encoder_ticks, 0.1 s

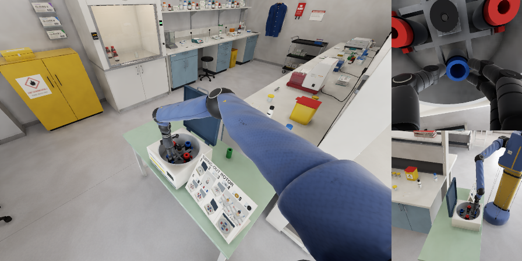R joints 84 1 -123 53 -61 14 -50, 919 21 158, -2 -2 -100, -96 -29 2, 38, tips 0 -31 176, 15 29 178, -15 30 178. Torso joints 918. Base. Head -11 40. Camera 143 -19 1023, 75 -15 -65, -19 -98 0
2999,2063,651,2646,1358,2205,1476,38,0,-31,176,15,29,178,-15,30,178,918,0,0,2048,1923,2503

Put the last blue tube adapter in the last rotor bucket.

2999,2063,651,2646,1358,2205,1476,45,0,-35,176,15,34,178,-15,34,178,918,0,0,2048,1924,2503
